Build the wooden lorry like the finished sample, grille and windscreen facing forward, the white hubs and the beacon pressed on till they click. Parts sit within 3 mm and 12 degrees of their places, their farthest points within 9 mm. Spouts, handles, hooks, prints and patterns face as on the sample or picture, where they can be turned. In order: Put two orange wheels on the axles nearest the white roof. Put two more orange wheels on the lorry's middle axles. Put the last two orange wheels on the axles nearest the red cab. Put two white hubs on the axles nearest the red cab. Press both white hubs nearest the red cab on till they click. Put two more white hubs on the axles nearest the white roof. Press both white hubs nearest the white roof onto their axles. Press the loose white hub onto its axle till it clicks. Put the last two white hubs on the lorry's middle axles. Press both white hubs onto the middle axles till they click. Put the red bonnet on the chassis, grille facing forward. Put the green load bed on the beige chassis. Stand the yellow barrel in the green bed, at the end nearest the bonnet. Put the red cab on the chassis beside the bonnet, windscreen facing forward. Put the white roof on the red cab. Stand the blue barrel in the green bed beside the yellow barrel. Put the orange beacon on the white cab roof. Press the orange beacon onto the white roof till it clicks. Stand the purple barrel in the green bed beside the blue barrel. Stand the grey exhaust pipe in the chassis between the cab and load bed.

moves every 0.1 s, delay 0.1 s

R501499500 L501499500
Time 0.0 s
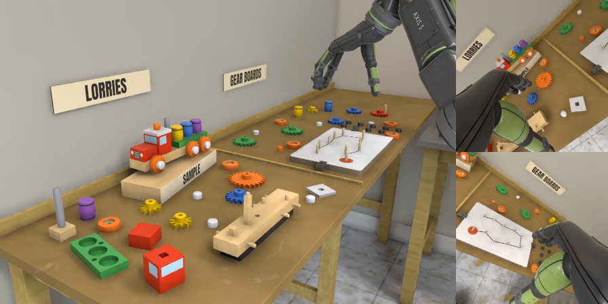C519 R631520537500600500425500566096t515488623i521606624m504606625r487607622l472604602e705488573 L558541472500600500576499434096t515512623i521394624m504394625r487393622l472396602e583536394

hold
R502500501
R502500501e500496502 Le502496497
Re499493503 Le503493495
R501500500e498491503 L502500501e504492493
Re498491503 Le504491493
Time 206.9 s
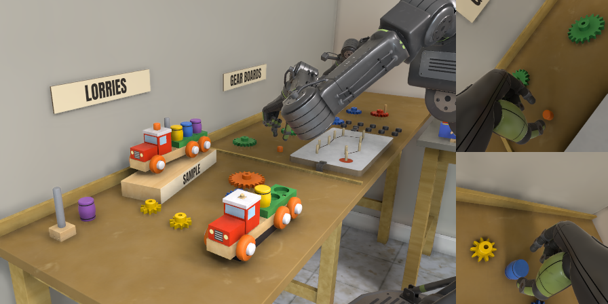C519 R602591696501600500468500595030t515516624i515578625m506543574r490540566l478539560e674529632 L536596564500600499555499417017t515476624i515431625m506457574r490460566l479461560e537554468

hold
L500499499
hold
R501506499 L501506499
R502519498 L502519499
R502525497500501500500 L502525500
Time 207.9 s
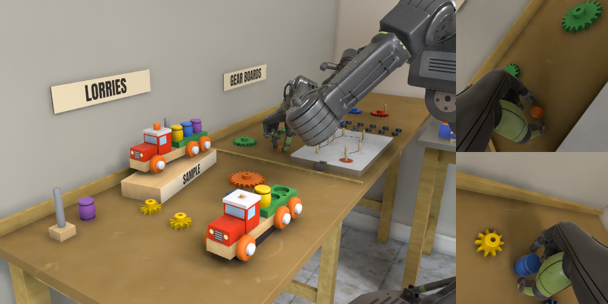C519 R602601695501600500469500595030t515516624i515578625m506543574r490540566l478539560e672534630 L536606565500600499555499417017t515476624i515431625m506457574r490460566l479461560e540558468

hold
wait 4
R502498499
hold
hold
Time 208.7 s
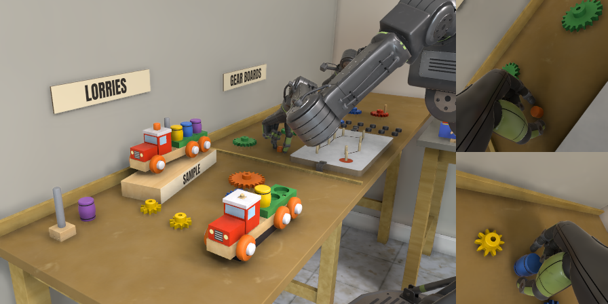C519 R602601695501600500469500595030t515516624i515578625m506543574r490540566l478539560e672534630 L536606565500600499555499417017t515476624i515431625m506457574r490460566l479461560e540558468

hold
Rt500505500i500495500 Lt500495500i500505500
hold
Rt500505500i500495500 Lt500495500i500505500
Rt500504500i500495500 Lt500496500i500505500
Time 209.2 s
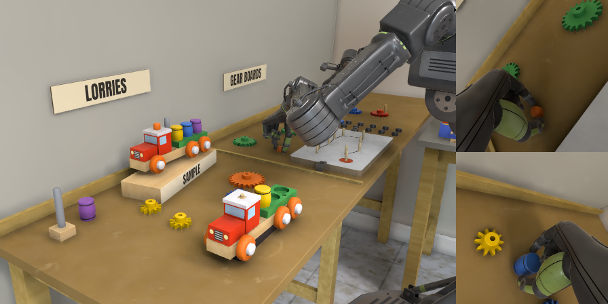C519 R602601695501600500469500595024t515520624i515574625m506543574r490540566l478539560e672534630 L536606565500600499555499417010t515471624i515435625m506457574r490460566l479461560e540558468

Rt500504500i500495500 Lt499496500i500505500
Ri500495500 Lt500496500i501505500
Rt500504500i500495500 Lt500501500i500502500
Rt500502499i500497499m500500499 Lt501496499i501505499m500500499r500500499
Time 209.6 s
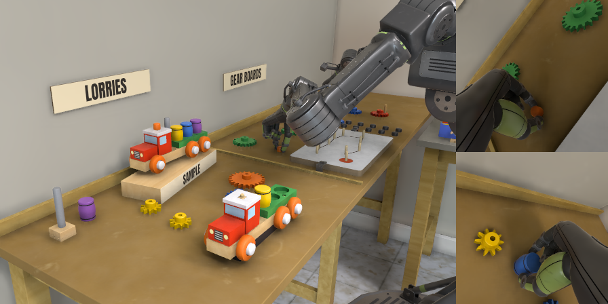C519 R602601695501600500469500595019t515523624i515570626m506543574r490540566l478539560e672534630 L536606565500600499555499417006t515469625i516439626m506457574r490460566l479461560e540558468

Rt500507498i500493498m500500497r500500498l501500498 Lt501491497i501509497m500500497r500500497l500500498
Rt501510498i501491498r500500497 Lt501488496i501511496l501500497
R500495500i501491498m500500497r500500497l501500497 L501496499m500500497r500500497
R500488500i501490498m500500497r500500497 L501492499t501488497i502511497m500500497r500500497l501499497
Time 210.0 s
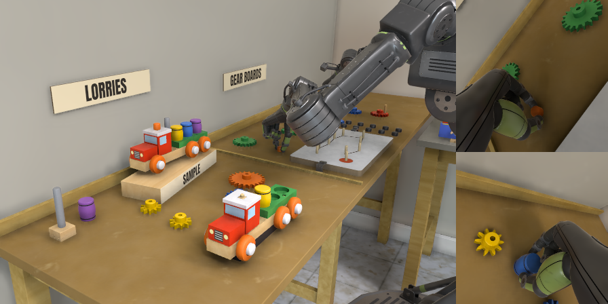C519 R602601696501600500469500595018t515524624i515569625m506543571r490540564l479539558e672534630 L536605565500600499555499417004t515468624i516440625m507457571r490460563l479461557e540558468

R500479493500499500500t500510498m500500497r500500497l501500497e507489505 L501487500m500500497r500500497
R498472483500497500500i501489498m500500497r500500497e515486506 L501482500i502511496m500500497r500500497l500500498
R495471471500495500500t500511498m500500497r500500497l500500498 L500476499t501489497i502512496m500500497r500500497l500500498
R492474459500494500500t501511498m500500497r500500497l500500498 L500471499
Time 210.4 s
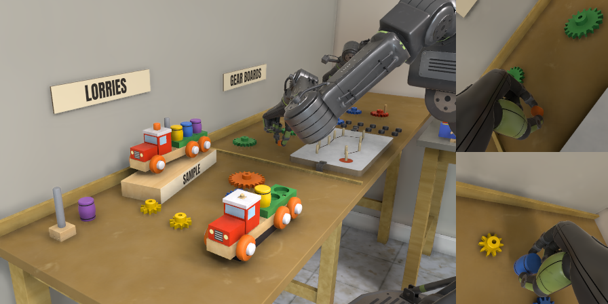C519 R601590689501600500465500594017t515524624i515568626m506544567r490540560l479539555e678529633 L536598565500600500555499417004t515468624i516440625m507456567r490460559l479460554e538556468

R490477452500493500500m500500497l500500498 L500475499m500500497r500499498l500499498
R489480449500493500500
R489483448499493500500i502489497m500501498r499501498l500501499 L501497500
R489485448499493500500e501495501 L501499500i501511496m500499498r499499499l500499499
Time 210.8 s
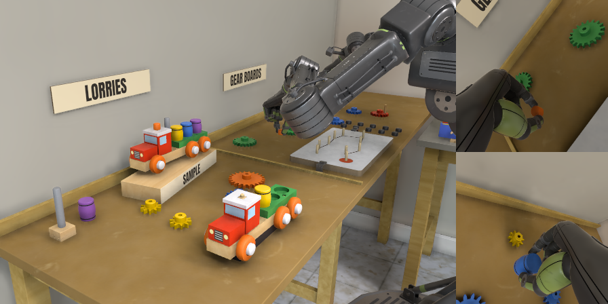C519 R596581667500600501455499590017t515524624i515568626m506544564r490540558l479540553e683528633 L536592565500600499555499417004t515468624i516440626m507456565r490459558l478459552e537554469

R489486448499493500500
R489487449500494500500m500501499r500501499l500501499
R492490461500495500500 Lr500499499l500500499
R497495482
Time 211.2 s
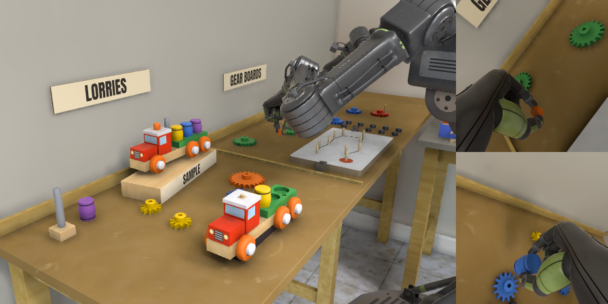C519 R591576647500600502448499585018t515524624i516568625m506545563r490541556l478541551e682527633 L536592565500600499555499417005t515468624i516440625m507455563r490458557l478458551e537554469

Rr500502499l500501499
hold
hold
B499501500
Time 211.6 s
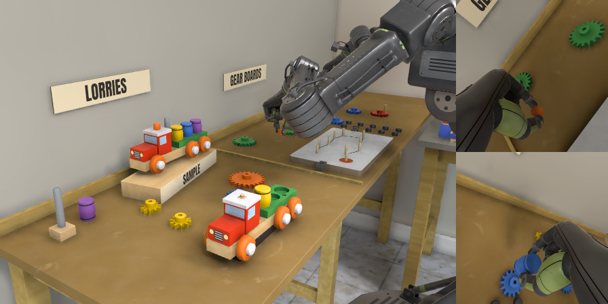C519 R591576646500600501447499585018t515524624i516568625m506545563r490543556l478542550e681527633 L536592565500600499555499417005t515468624i516440625m507455563r490458556l478458551e537554469

B497506500
B494512500
B491519501
B488526501
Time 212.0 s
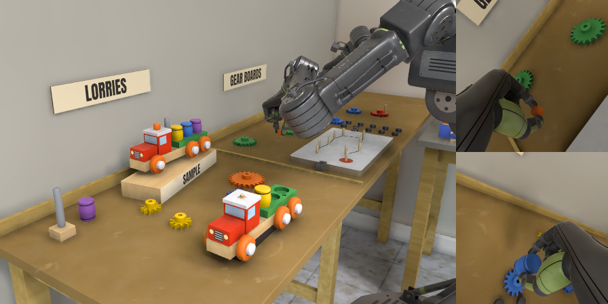C519 R589577642500600501447500585018t515524624i516568625m506545563r490543556l478542550e679527629 L534592561500600499555499417005t515468624i516440625m507455563r490458556l478458551e535554464

B485532501
B482537501
B480542501
B478547501
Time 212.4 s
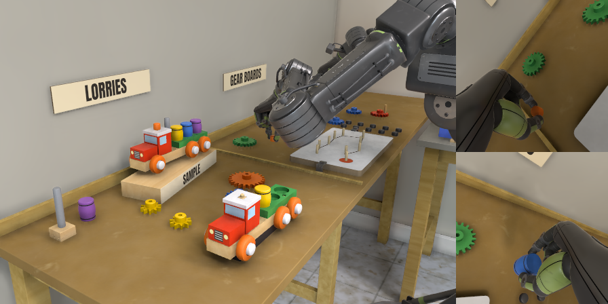C519 R581576626500600501447499585018t515524624i516568625m506545563r490543556l478542550e671527613 L526592544500600499556499417005t515468624i516440625m507455563r490458556l478458551e527554448

B476551502
B474554502
B472557502
B471560502
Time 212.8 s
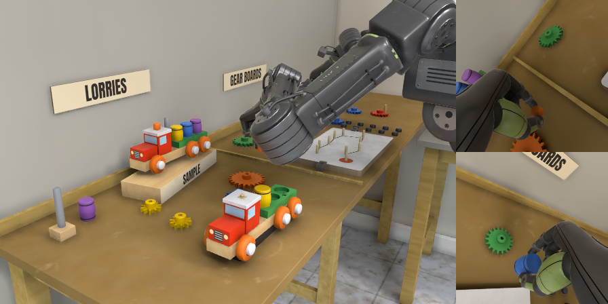C519 R569576602500600501446499584018t515524624i516568625m506545563r490543556l478542550e659527589 L514592520500600499556499417005t515468624i516440625m507455563r490458556l478458551e516554424

B470563502
B469564502
B469564502
B469564502
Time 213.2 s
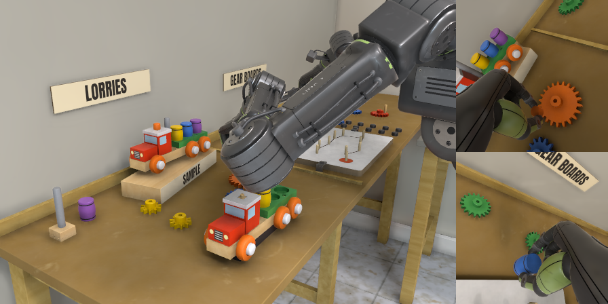C519 R555576573500600501446499584018t515524624i516568625m506545563r490543556l478542550e645527561 L501592490500600499557499418005t515468624i516440625m507455563r490458556l478458551e504554395

Rt502512498 B470564501
B470562501
B471560502
B472557502
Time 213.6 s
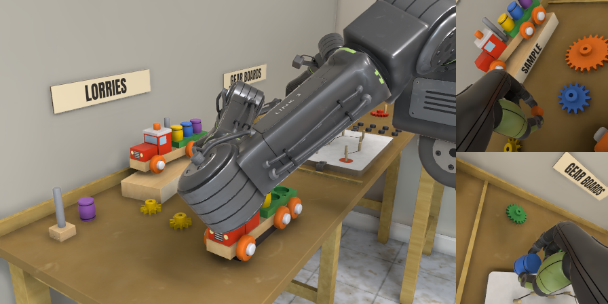C519 R542576545500600501445499584018t516524624i516568625m506545563r490543556l478542550e632527534 L488592462500600500557499418005t515468624i516440625m507455563r490458556l478458551e491554367

B474554502
B476550502
B478546501
B481541501
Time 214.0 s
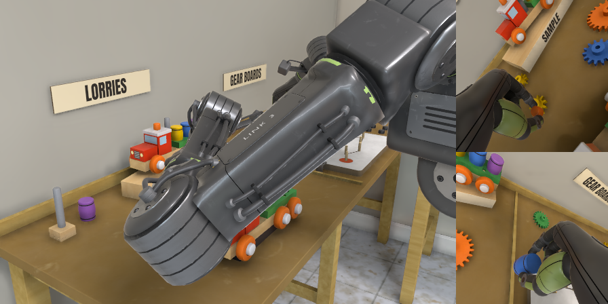C519 R531576521500600501445499583018t516524625i516568625m506545563r490543556l478542550e621527511 L478592439501600500557499418005t515468624i516440625m507455563r490458556l478458551e481554344

B483536501
B485530501
B488524501
R502499500 L502498500500500501500 B492518501
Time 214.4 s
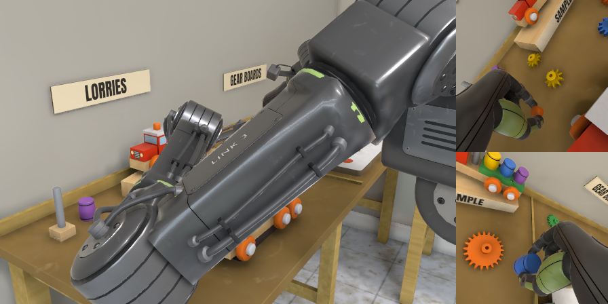C519 R524576507500600501445499583018t516524625i516568625m506545563r490543556l478542550e615527497 L471592424501600500558499418005t515468624i516440625m507455563r490458556l478458551e475554329

B495512500
hold
hold
L502499501
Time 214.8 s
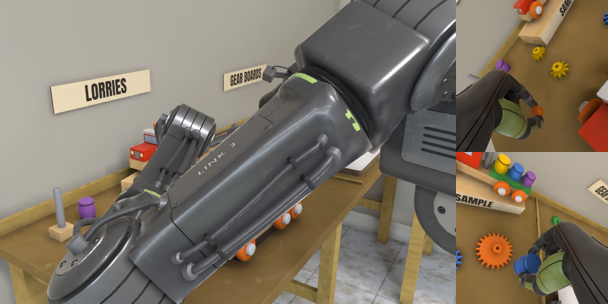C519 R523576505500600501445499583018t516524625i516568625m506545563r490543556l478542550e613527494 L470592421500600500558500418005t515468624i516440625m507455563r490458556l478458551e474554326

hold
Lt502488497r500499500
hold
hold
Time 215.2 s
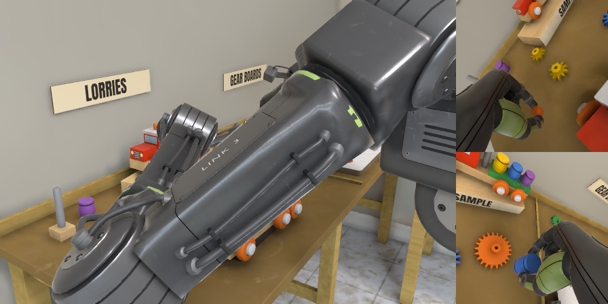C519 R523576505500600501445499583018t516524625i516568625m506545563r490543556l478542550e613527494 L470592422500600500558500418005t516468624i516440625m507455563r490457556l478458551e474554326

hold
hold
R499496479500496500500
R497494457500492500500
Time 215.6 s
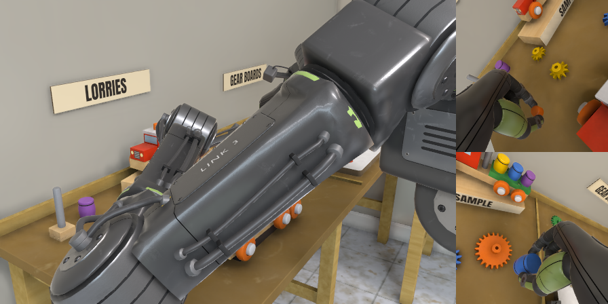C519 R522576501500600501443499582018t516524625i516568625m506545563r490543556l478542550e613527494 L470592422500600499558500418005t516467624i516440625m507455563r490457556l478458551e474554326

R496494446500490501500
R496495445499489501500
R495496444499488500500e482503497
R496498444499489500500e479503496
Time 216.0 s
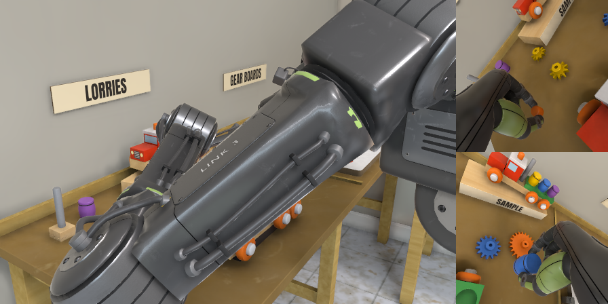C519 R520574477499600500430499571018t516524625i516568625m506545563r490543556l478542550e608529493 L470592421500600500558500418005t516467624i516440625m507455563r490457556l478458551e474554326

R496501445499489500500e477507494
R496507448500489500500e476511492
R497518461500491500500e484514492
R499526477499494500500e494516492
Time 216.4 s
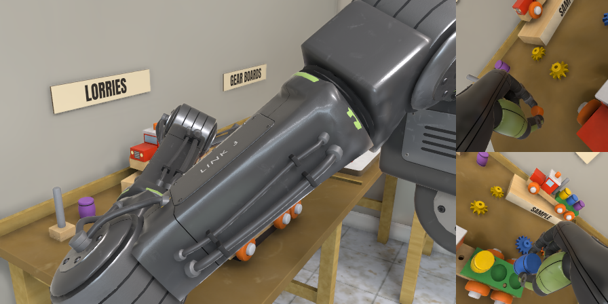C519 R518578456499600500420499560018t516524625i516568625m506545563r490543556l478542550e598533490 L470592421500600500558500418005t516467624i516440625m507455563r490457556l478458551e474554326

R500519490e499511495
R501507498
hold
hold
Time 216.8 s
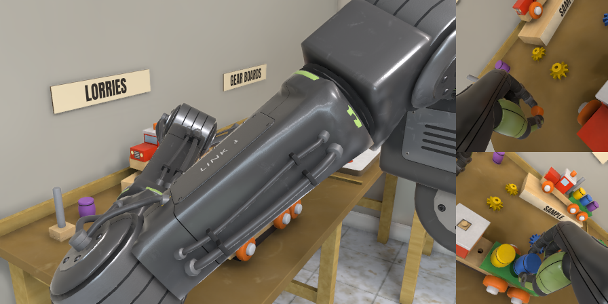C519 R518583454499600499419500558018t516524625i516568625m506545563r490543556l478542550e598536489 L470592422500600500558500418005t516467624i516440625m507455563r490457556l478458551e474554326

R501502498
R501505498501500499500
R501505499
R501503500500500499500
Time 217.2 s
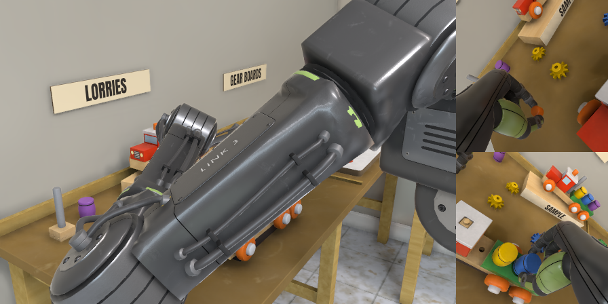C519 R518585453500600500419500558018t516524625i516568625m506545563r490543556l478542550e598537488 L470592422500600500558500418005t516467624i516440625m507455563r490457556l478458551e474554326

R502502500
R502502500
R501504500
R501506500
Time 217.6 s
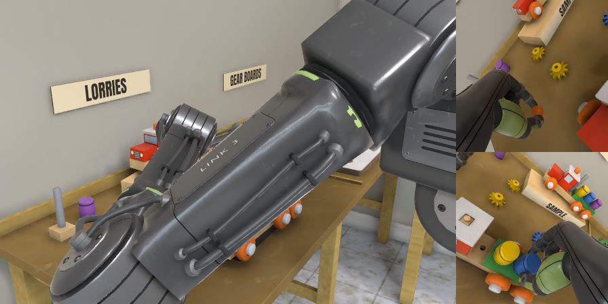C519 R518587453501600500419501558018t516524625i516568625m506545563r490543556l478542550e598538488 L470592422500600500558500418005t516467624i516440625m507455563r490457556l478458551e474554326

R501504500
hold
Rt500512497i501490498
hold
